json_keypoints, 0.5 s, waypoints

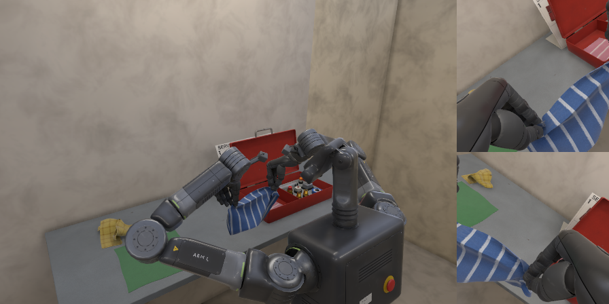R 375 -44 278, 0 20 -98, 99 14 3, 0, tips 9 40 124, 18 43 123, 4 53 128, -13 47 122, -28 49 109. L 375 127 277, 0 -20 -98, -99 14 -3, 0, tips 13 -37 125, 17 -49 125, 4 -49 126, -13 -47 122, -27 -49 109. Base. Camera -382 650 782, 78 -52 -34, -56 -83 -1
{"right": {"points": [374.9, -67.7, 396.1, 365.0, -45.6, 278.1, 384.7, -42.8, 278.7], "thumb": [9.4, 40.3, 123.8], "index": [18.1, 43.4, 123.0], "middle": [3.9, 53.3, 127.7], "ring": [-12.7, 46.8, 121.7], "little": [-27.7, 48.7, 108.7]}, "left": {"points": [374.9, 151.1, 394.4, 364.7, 128.7, 276.5, 384.4, 125.8, 277.0], "thumb": [13.1, -36.5, 125.2], "index": [17.2, -49.2, 125.0], "middle": [3.9, -48.8, 125.9], "ring": [-12.5, -47.3, 121.7], "little": [-27.2, -49.1, 109.2]}, "base": [0.0, 0.0, 0.000]}

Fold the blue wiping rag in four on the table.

{"right": {"points": [375.9, -67.8, 323.0, 365.9, -45.7, 205.1, 385.7, -42.9, 205.6], "thumb": [17.6, 62.0, 115.0], "index": [19.1, 36.2, 120.3], "middle": [4.7, 42.5, 122.3], "ring": [-12.7, 46.7, 121.6], "little": [-27.6, 48.7, 108.7]}, "left": {"points": [376.5, 149.8, 322.0, 366.2, 127.4, 204.1, 386.0, 124.6, 204.6], "thumb": [17.4, -62.4, 114.7], "index": [19.6, -35.1, 118.6], "middle": [4.7, -41.3, 121.8], "ring": [-12.5, -48.0, 121.7], "little": [-27.5, -49.4, 109.2]}}
